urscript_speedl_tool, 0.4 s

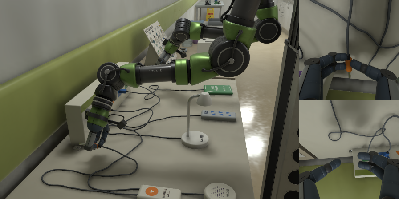R 36 380 1322, -53 84 12, -22 0 -98, 36, tips 0 -27 129, 12 26 130, -12 26 131. L -187 480 745, -21 97 9, -25 4 -97, 5, tips 0 10 125, 12 -12 130, -12 -12 130. Base. Camera 523, -1 39 92, 100 3 0

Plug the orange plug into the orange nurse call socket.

speedl(in_tool([0.001, 0.000, -0.001, 0.00, 0.00, 0.00]), a=5) # right
rq_move(182) # right
set_thumb([0.000, 0.000, 0.000]) # right
set_index([0.000, 0.000, 0.000]) # right
set_middle([0.000, 0.000, 0.000]) # right
speedl(in_tool([0.005, -0.203, -0.071, -0.02, -0.55, 0.09]), a=5) # left
rq_move(255) # left
set_thumb([0.000, 0.000, 0.000]) # left
set_index([0.000, 0.000, 0.000]) # left
set_middle([0.000, 0.000, 0.000]) # left
set_base([0.000, 0.000, 0.000])
